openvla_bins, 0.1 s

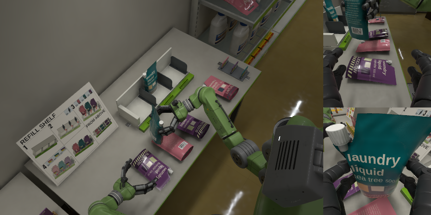R -19 77 1384, -85 52 9, -41 -75 51, 76, tips 18 -47 147, 18 45 147, -18 46 147, -18 -45 147. L -85 281 1298, 58 -45 68, 79 50 -34, 124, tips 19 70 147, 18 -70 146, -18 -70 147, -18 70 146. Base. Camera 2195, 0 -56 -83

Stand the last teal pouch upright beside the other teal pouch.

128 128 128 128 128 128 123 128 128 128 128 128 128 128 128 128 128 128 128 128 128 128 128 128 128 252 128 128 128 128 128 128 128 128 128 128 128 128 128 128 128
